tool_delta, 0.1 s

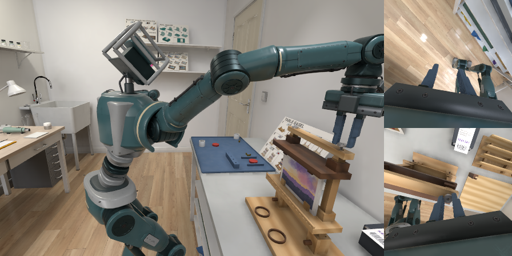R 383 150 449, 0 100 0, 56 0 -83, 19. L -242 348 1249, -1 100 -1, 64 0 -77, 46. Base. Camera 514, 1 28 96, 100 -3 0

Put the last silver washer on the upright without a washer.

R500499501500500500481 L500500500 B500500500
